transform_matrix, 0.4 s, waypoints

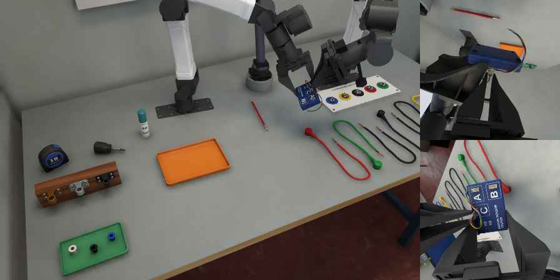R 271 28 158, 32 47 -82, -24 -80 -55, 54. L 293 42 188, -28 -81 -52, 96 -25 -12, 10. Camera 1023 -448 751, -71 17 -68, 26 97 -2
right matrix: 0.918 -0.235 0.319 0.271 -0.369 -0.803 0.468 0.028 0.146 -0.547 -0.824 0.158; gripper: 0.054
left matrix: 0.038 0.960 -0.276 0.293 0.530 -0.253 -0.809 0.042 -0.847 -0.116 -0.519 0.188; gripper: 0.010

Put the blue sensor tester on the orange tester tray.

right matrix: 0.928 -0.242 0.285 0.266 -0.357 -0.799 0.484 0.031 0.110 -0.551 -0.827 0.156; gripper: 0.044
left matrix: 0.008 0.958 -0.286 0.288 0.551 -0.243 -0.798 0.042 -0.835 -0.151 -0.530 0.182; gripper: 0.000
